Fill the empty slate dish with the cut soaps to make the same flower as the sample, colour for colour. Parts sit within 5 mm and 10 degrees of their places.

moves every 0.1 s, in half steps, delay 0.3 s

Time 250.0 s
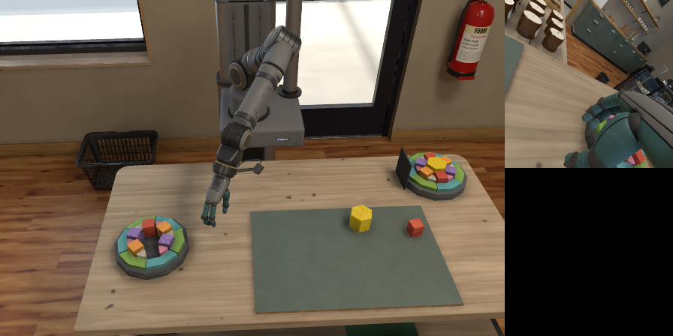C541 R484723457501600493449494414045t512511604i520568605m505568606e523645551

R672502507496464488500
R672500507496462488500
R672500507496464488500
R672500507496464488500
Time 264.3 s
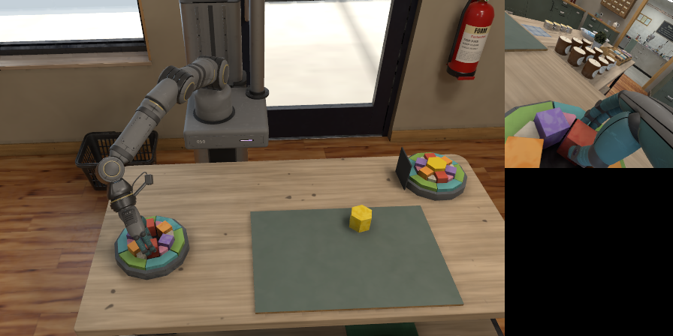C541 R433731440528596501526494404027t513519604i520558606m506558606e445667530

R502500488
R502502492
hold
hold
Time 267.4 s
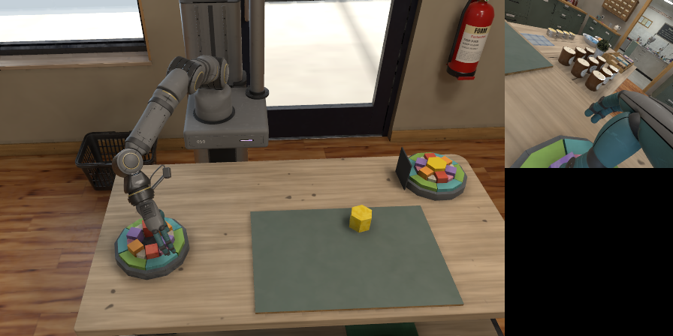C541 R452723440526596501527493404067t512500604i520579606m505579605e456656533

R673496542502498512500
R673496542500498512500
R673496542500498512500
R673494542500498512500
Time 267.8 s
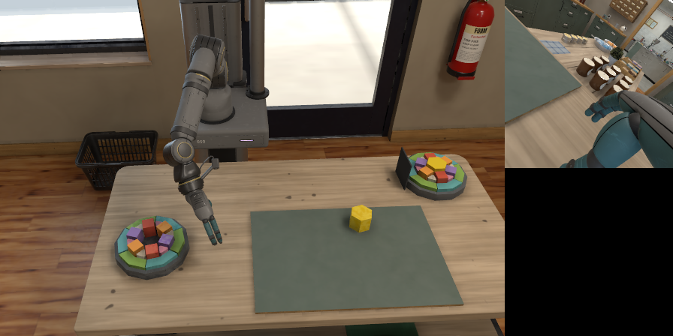C541 R478722446520598501528495404068t512499604i520579606m505580605e468647539

R675494542500498512500
R675494542500498512500e607518544
R673496542500498512500e611532544
R673496542500498512500
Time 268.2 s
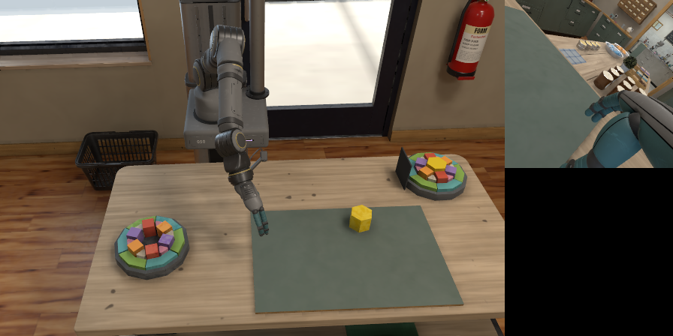C541 R507722453513599501529497404068t512499604i520579606m505580605e482643546

R673496542500498512500
R667496540498498510500
R655496537498498508500
R633496533498498506500
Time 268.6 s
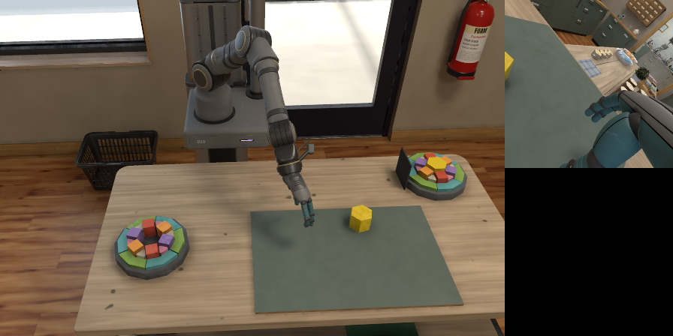C541 R536721460506600501530499405068t512499604i520579606m505580605e499647553

R609496528
R581498521500500502500
R557498516
R532500509500500500500
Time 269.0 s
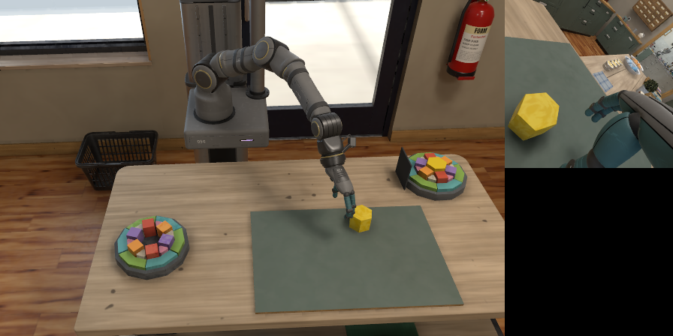C541 R561720466501600501531500405068t512499604i520579606m505580605e512658558

hold
hold
hold
hold
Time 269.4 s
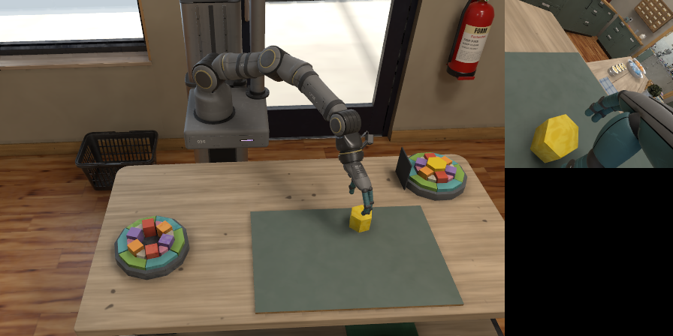C541 R571720469500600501531501405068t512499604i520579606m505580605e516665557

hold
R498498498
R496496498
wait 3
R506508496
R514520492
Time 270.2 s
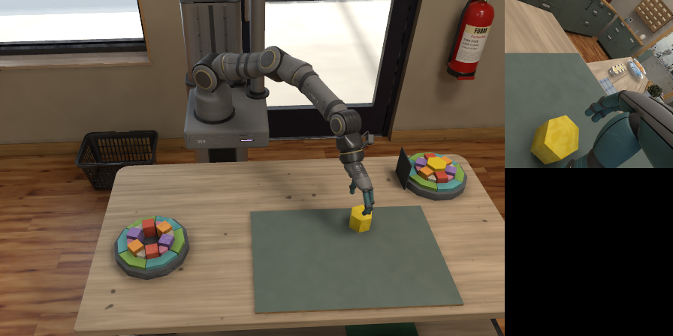C541 R571720468500600500531500405068t512499604i520579606m505580605e516665557

R516538493
R512548494
R504546498
R500536498498500500500
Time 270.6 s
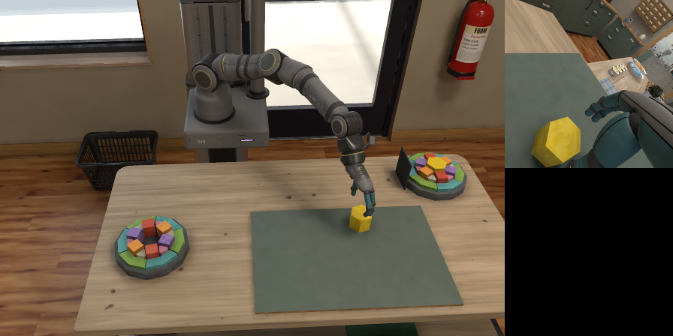C541 R572722468500600500531500405068t512499604i520579606m505580605e516667556

R498522500
hold
hold
hold
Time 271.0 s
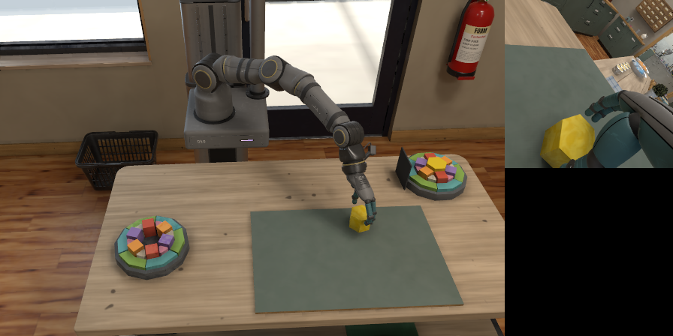C541 R573729467500600500531500405068t512499604i520579606m505580605e517672554

hold
Rt500507500i500497499m500495500
hold
Rt500507500i500496499m500495500
R500500500t500506500i500494500m500495500
Rt500506500i500493500m500495500
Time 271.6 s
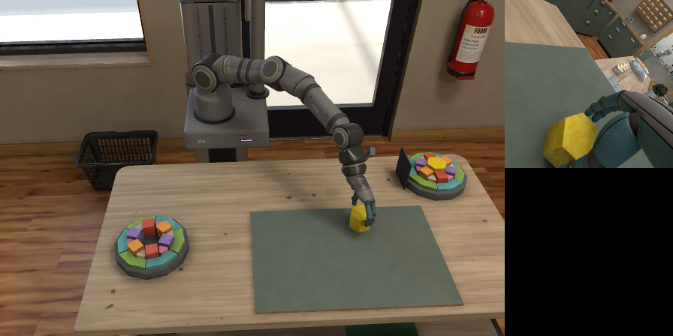C541 R573730467500600500531500405067t513500604i520579606m505579605e517672555

Rt500501500i500493500m500495500
Rt500501500i500499500m500500501
Rt501506500i500498500m500499500
Rt501512500i500496501m500497500
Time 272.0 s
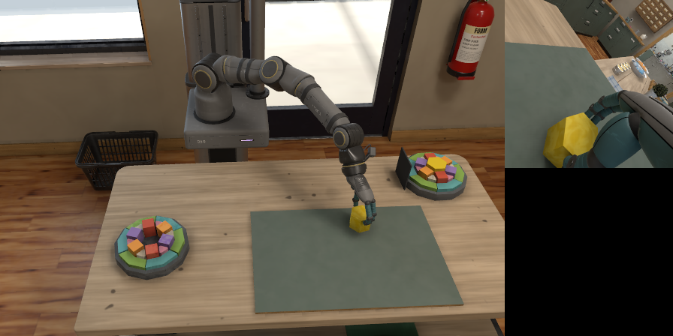C541 R574730467500600500531500405053t512508604i520573605m505573605e517672554

Rt501515499i500494500m500494499
hold
Ri499492500m500493499
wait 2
R494480498
R484462497
R452450492
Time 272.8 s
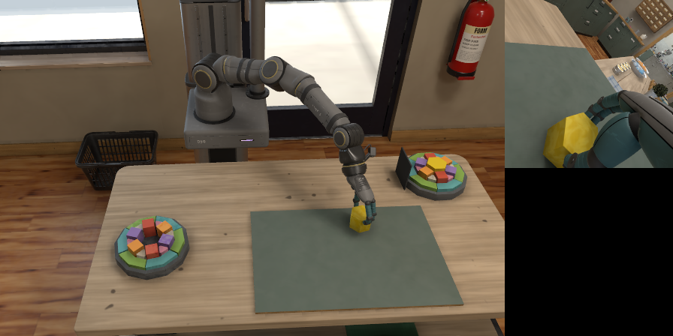C541 R574730467500600500531500405050t513509604i520571605m506572605e517672554

R416452487e483430523
R378462484
R353472479500502500500
R337480478
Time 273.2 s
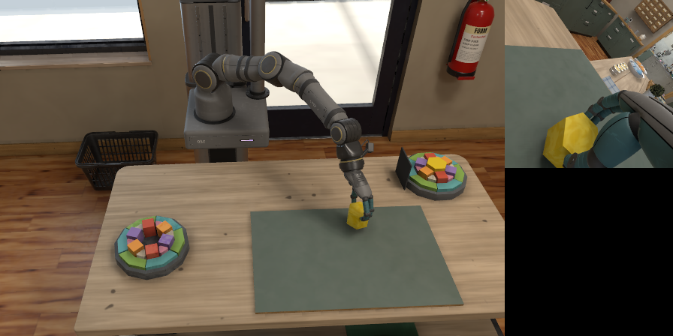C541 R570725466500600500531500405050t513509604i520571606m506572605e516669555

R331484476
R331486478
R333486478
R333486478500502502500
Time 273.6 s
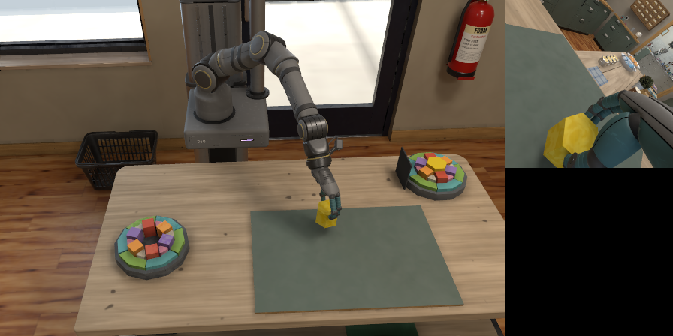C541 R546721463501600499531499405050t513509604i520571606m506572605e510654558

R331484476e423462481
R331484476e425472481
R331486476500502500500
R331486476
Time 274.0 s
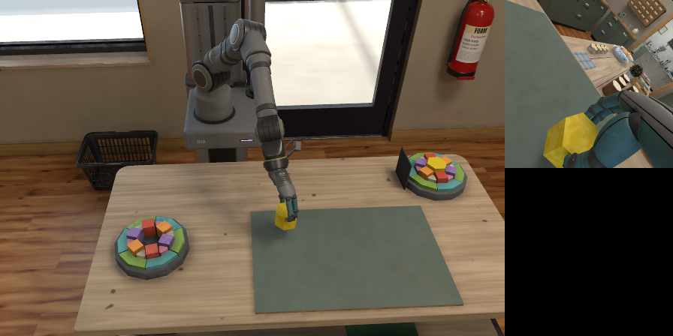C541 R518719459500600499530499405050t513509604i520571606m506571605e496643555

R331484476500502500500
R331486476
R333486478500502500500
R333486476
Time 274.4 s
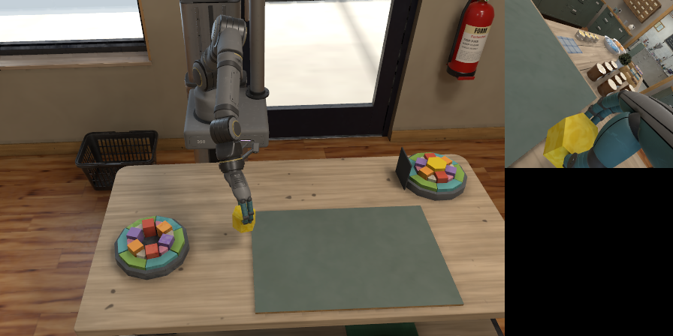C541 R490717455500600499529499404050t513509604i520571606m506571605e483639552

R335486478e441522464
R343488478
R355492481
R376500484
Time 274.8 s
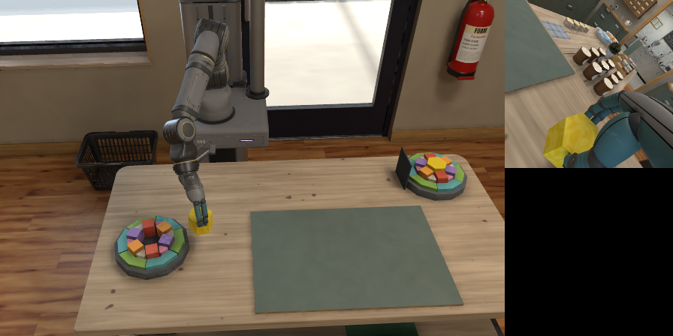C541 R458714451500600499529499404050t513509604i520571606m506571605e468640546

R398506486498502500500
R432516492
R458522495
R482520497
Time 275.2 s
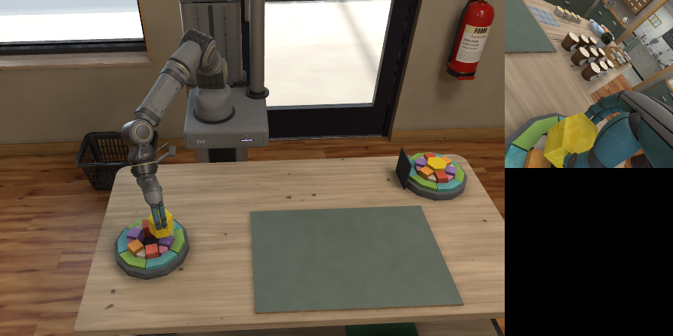C541 R438713448500600499529499404050t513509604i520571606m506571605e461645541

hold
hold
hold
hold
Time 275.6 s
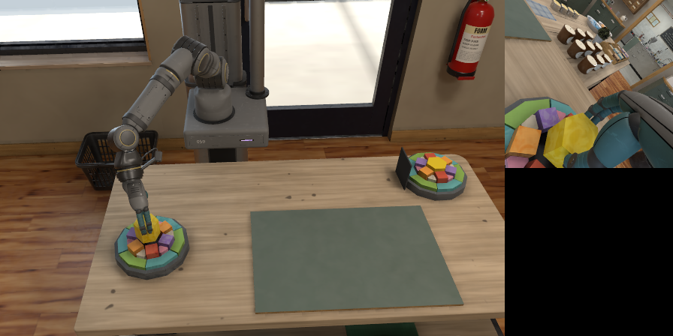C541 R431717447500600499528499404050t513509604i520571606m506571605e456648538

hold
hold
R502498502
hold
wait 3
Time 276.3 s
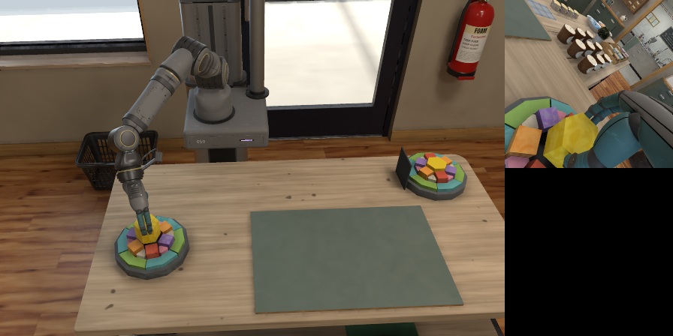C541 R431717447500600499528499404050t513509604i520571606m506571605e456648538

hold
R498502502502500496500
R498504504
hold
R500506502
R500508500
R500512500
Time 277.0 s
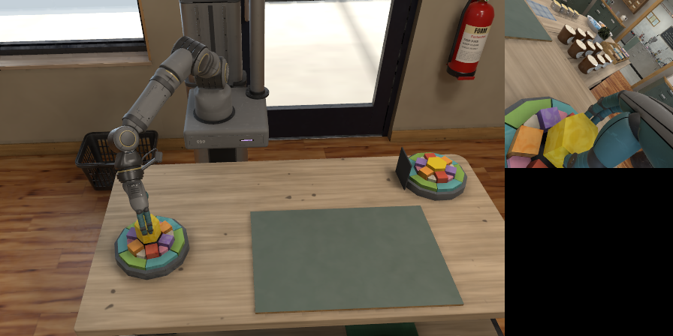C541 R431718447501600499528499404050t513509604i520571606m506571605e456649538

R500512500
R500514502
R500514502
R500514500
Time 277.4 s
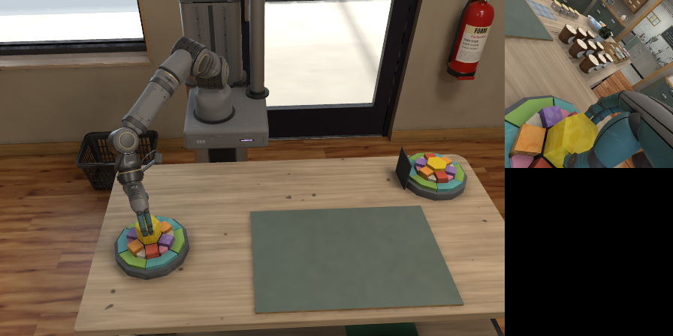C541 R431719448502600499528499404050t513509604i520571606m506571605e455649538

R500512500
R500512500
R498514500
R498514500
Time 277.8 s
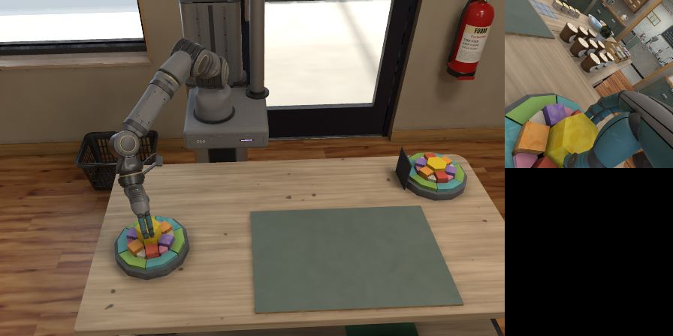C541 R431722448502600499528499404050t513509604i520571606m506571605e455650538

R500514500
R500512500
R500510500
R498508500
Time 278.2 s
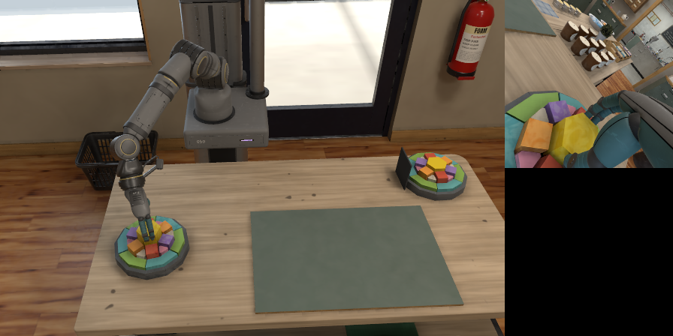C541 R431724448502600500528499404050t513509604i520571606m506571605e455651537

R500506500
R500506500
R500504500
hold
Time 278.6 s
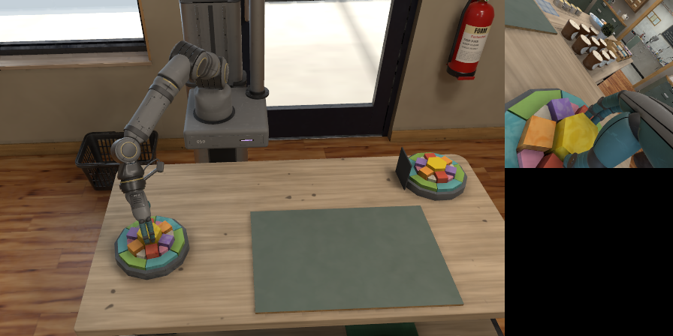C541 R431726448502600499528499404050t513509604i520571606m506571605e454651536

R500500500
hold
hold
R500500502t500508500i500495500m500496500
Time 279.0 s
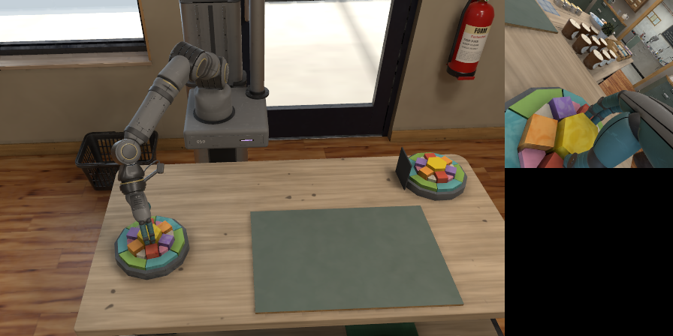C541 R431727448502600499528499404050t513509604i520571606m506571605e454652536

Rt500502500i500499500m500499500
Rt500499500i500501500m500501500
R500498500t500499500i500502500m500502500
Rt500498500i500502500m500502500
R500496500t500498500i500503500m500503500
R500480500t500492500i500507500m500506500
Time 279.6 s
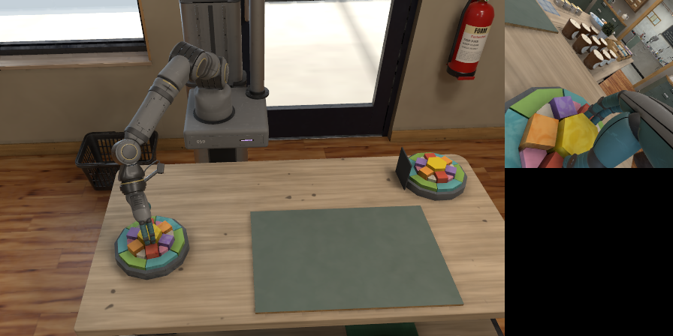C541 R431727448502600499528499404053t513507605i520572606m506572606e454652536

R500458500t500488500i500512500m500511500
R500426502t500485499i500512499m500514500
R498404508i500508499
R497394530i500504499e517456537
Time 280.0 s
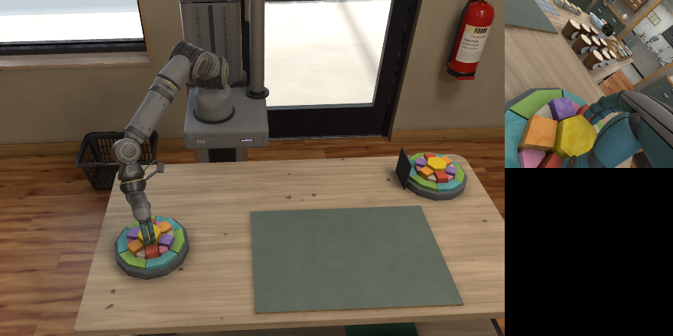C541 R431726448502600499528499404062t512503605i520578606m506577606e454651536

R496398554
R497422574
R495448578
R496472568
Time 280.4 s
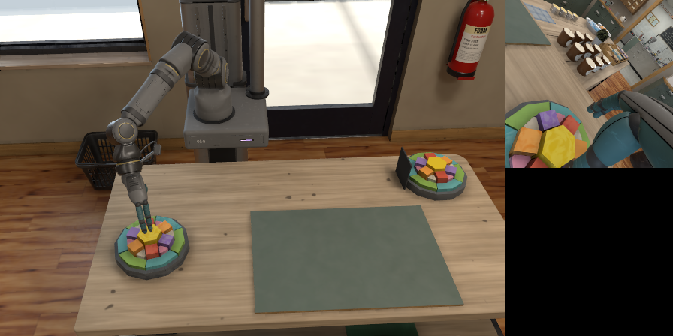C541 R431711450502600499528499404081t512490603i520588605m506589606e456646540

R496484552
R499490532
hold
hold
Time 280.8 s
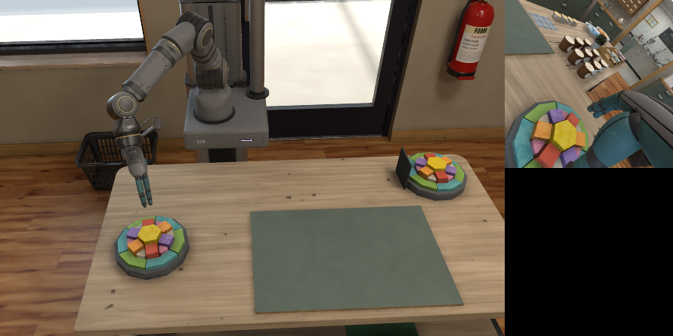C541 R430701463502600499528498404081t512490603i520588605m506589606e459635553

hold
hold
hold
hold
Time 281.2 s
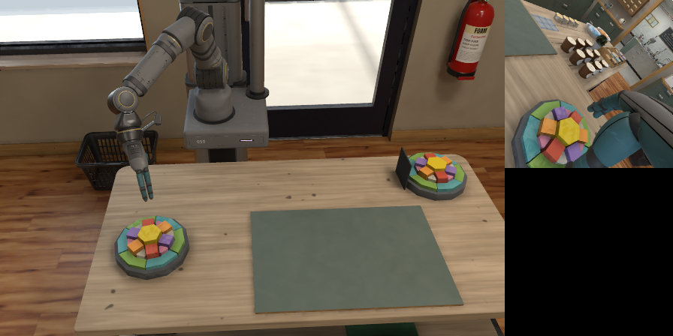C541 R431701465502600499528499404081t512490603i520588605m506589606e459634554

hold
hold
hold
hold
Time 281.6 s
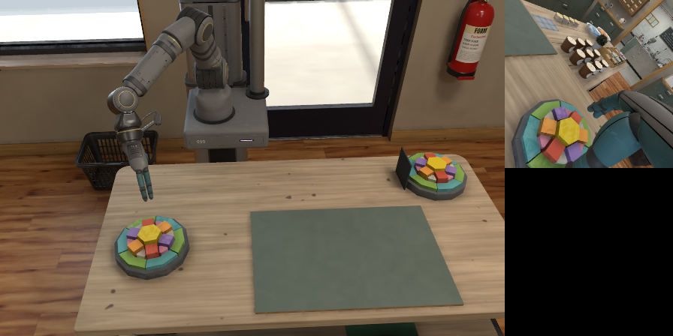C541 R430701465502600499528499404081t512490603i520588605m506589606e459634554

hold
hold
hold
hold
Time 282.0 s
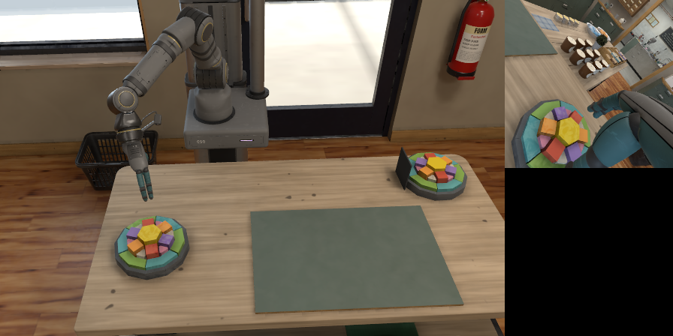C541 R430701465502600499528499404081t512490603i520588605m506589606e459634554

done
